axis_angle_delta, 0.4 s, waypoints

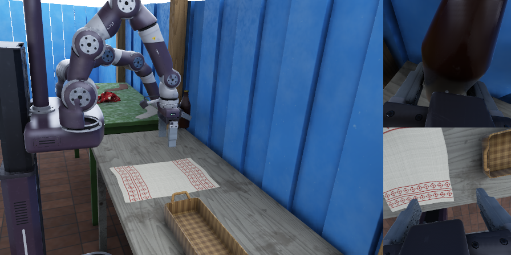R 355 -213 243, 0 0 -100, 0 -100 0, 94. L 684 388 126, 84 26 -48, 30 -96 0, 68. Base. Camera -14 -1205 653, 40 86 -32, 91 -40 7

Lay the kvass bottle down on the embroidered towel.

right position: -0.4 0.7 -0.5; rotation: -0.01 0.01 -1.00 9.3; gripper: 8.5
left position: -1.2 -1.5 0.8; rotation: -0.90 0.28 0.32 5.4; gripper: 5.8
base: 0.0 0.0 0.0
